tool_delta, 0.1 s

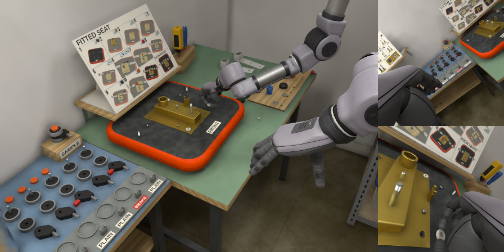R 58 817 1165, -4 100 1, -55 -3 83, 6, tips 16 31 108, 22 60 109, 5 44 72, -11 40 64, -27 38 58. L 177 493 478, -4 100 -8, 87 0 -49, 96, tips 15 12 123, 26 -105 124, 5 -106 125, -16 -106 122, -40 -102 103. Base. Camera 893, -2 62 79, 100 3 0

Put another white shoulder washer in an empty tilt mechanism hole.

R509500502500498511499t500501500i500499500m500500500r500500500l500500500 L500500500500500500500t500500500i500500500m500500500l500500500 B500500500
